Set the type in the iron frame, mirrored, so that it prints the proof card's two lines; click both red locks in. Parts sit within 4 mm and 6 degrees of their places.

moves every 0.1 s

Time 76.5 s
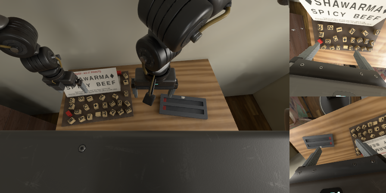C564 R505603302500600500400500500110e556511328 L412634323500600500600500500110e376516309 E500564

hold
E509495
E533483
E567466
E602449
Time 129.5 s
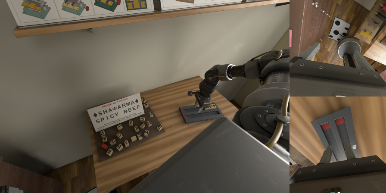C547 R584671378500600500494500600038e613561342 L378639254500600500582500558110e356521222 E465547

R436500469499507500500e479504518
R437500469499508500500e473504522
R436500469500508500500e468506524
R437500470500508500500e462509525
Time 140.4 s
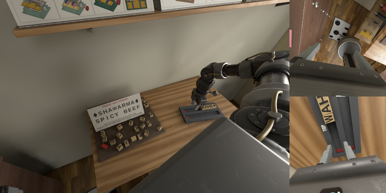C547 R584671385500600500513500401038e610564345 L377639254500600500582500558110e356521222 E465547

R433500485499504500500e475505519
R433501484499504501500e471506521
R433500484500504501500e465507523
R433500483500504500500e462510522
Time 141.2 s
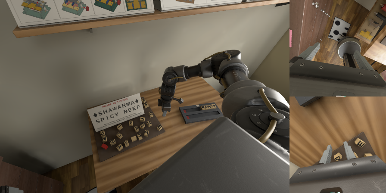C547 R526671371500600500500500400038e581571361 L377639254500600500582500558110e356521221 E465547

R433500484500504500500e441508515
R433500484500504500500
R433499484500504500500
R435500484500504500500
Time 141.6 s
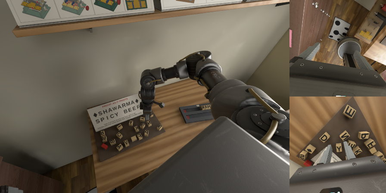C547 R499671365500600500494500400038e556575365 L378639254500600500582500558110e356521221 E465547

R438501485500503501500
R446503487500503500500
R457505489500503500500
R469507492
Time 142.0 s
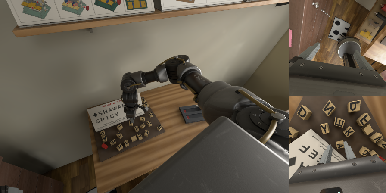C547 R480672360501600500490500400038e534579364 L378639254500600500582500558110e356521221 E465547

R484509496
R494510499e492504497
Re498501499
R500502500
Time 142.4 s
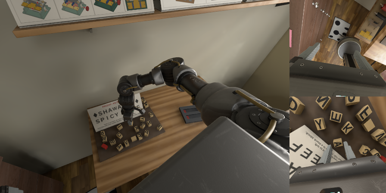C547 R475676359500600500490500400038e529581362 L377639254500600500582500558110e356521221 E465547

hold
hold
hold
hold
R500508500
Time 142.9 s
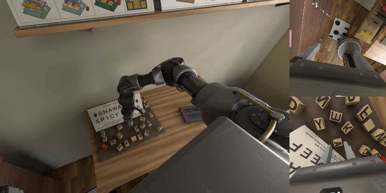C547 R475676359500600500490500400038e530581362 L378639254500600500582500558110e356521222 E465547

R500514500
R500516499
R500512500
R499507500
